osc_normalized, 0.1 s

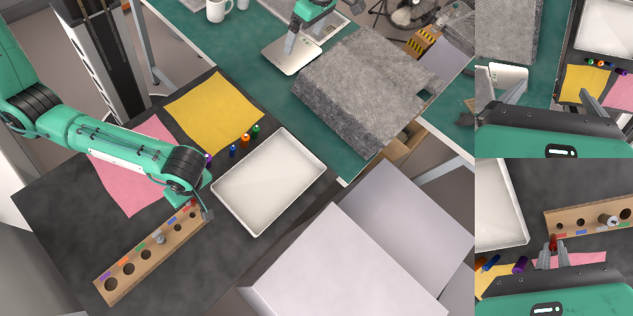R 576 -143 88, 0 0 -100, 0 -100 0, 15. L 485 327 289, 0 0 -100, 0 -100 0, 110. Base. Camera 775 -247 819, -25 34 -90, 68 73 9

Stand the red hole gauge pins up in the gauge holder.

[0.026, -0.019, -0.021, 0.000, 0.000, 0.000, 1.00, 0.000, 0.000, 0.000, 0.000, 0.000, 0.000, -1.00, 0.000, 0.000, 0.000]
